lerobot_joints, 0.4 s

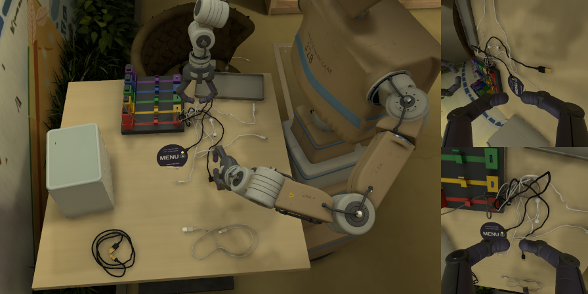R joints 118 11 -111 90 -63 18 6, 456 -92 141, 14 15 -98, -96 25 -10, 12, tips 0 -15 130, 0 14 130. L joints 69 38 -56 87 -69 10 35, 472 121 110, 11 -74 -66, 18 67 -72, 16, tips 0 17 130, 0 -16 130. Torso joints 397. Base. Camera 685 730 1124, -20 -54 -82, -94 34 1
{"right_j1.pos": 118.4, "right_j2.pos": 11.1, "right_j3.pos": -111.3, "right_j4.pos": 90.0, "right_j5.pos": -63.2, "right_j6.pos": 17.9, "right_j7.pos": 5.5, "right_grip.pos": 9, "right_thumb_x.pos": 0.0, "right_thumb_y.pos": -14.6, "right_thumb_z.pos": 129.6, "right_index_x.pos": 0.0, "right_index_y.pos": 13.8, "right_index_z.pos": 130.3, "left_j1.pos": 68.7, "left_j2.pos": 38.1, "left_j3.pos": -55.6, "left_j4.pos": 86.8, "left_j5.pos": -69.4, "left_j6.pos": 10.4, "left_j7.pos": 34.7, "left_grip.pos": 13, "left_thumb_x.pos": 0.0, "left_thumb_y.pos": 16.9, "left_thumb_z.pos": 130.4, "left_index_x.pos": 0.0, "left_index_y.pos": -16.0, "left_index_z.pos": 130.4, "t1.pos": 397.3, "forward.pos": 0.0, "left.pos": 0.0, "turn_left.pos": 0.0}

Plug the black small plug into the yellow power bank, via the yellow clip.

{"right_j1.pos": 110.9, "right_j2.pos": 1.6, "right_j3.pos": -109.5, "right_j4.pos": 77.6, "right_j5.pos": -66.5, "right_j6.pos": 12.9, "right_j7.pos": 32.3, "right_grip.pos": 10, "right_thumb_x.pos": 0.0, "right_thumb_y.pos": -14.8, "right_thumb_z.pos": 129.7, "right_index_x.pos": 0.0, "right_index_y.pos": 14.4, "right_index_z.pos": 130.6, "left_j1.pos": 72.5, "left_j2.pos": 42.9, "left_j3.pos": -63.9, "left_j4.pos": 72.5, "left_j5.pos": -70.0, "left_j6.pos": 38.3, "left_j7.pos": 28.2, "left_grip.pos": 13, "left_thumb_x.pos": 0.0, "left_thumb_y.pos": 17.3, "left_thumb_z.pos": 130.0, "left_index_x.pos": 0.0, "left_index_y.pos": -16.6, "left_index_z.pos": 130.9, "t1.pos": 398.8, "forward.pos": 0.0, "left.pos": 0.0, "turn_left.pos": 0.0}
